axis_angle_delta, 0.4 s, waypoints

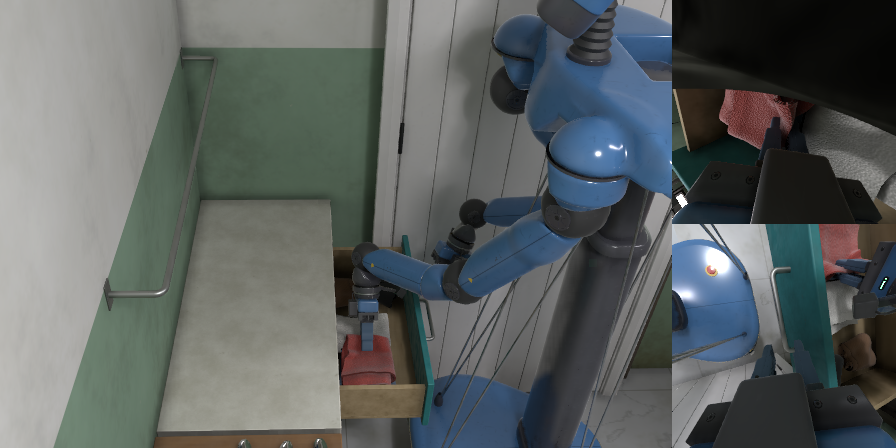R 203 -163 740, 36 27 -89, 93 -1 37, 28. L 394 -37 669, 0 53 -85, 0 -85 -53, 13. Base. Camera 543 1187 2014, -4 -79 -62, -100 4 2

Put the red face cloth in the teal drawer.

right position: 0.1 0.1 -0.1; rotation: 0.86 -0.14 -0.48 0.1
left position: 0.0 0.2 0.0; rotation: -0.83 -0.40 -0.39 0.1; gripper: 2.8
base: 0.0 0.0 0.0
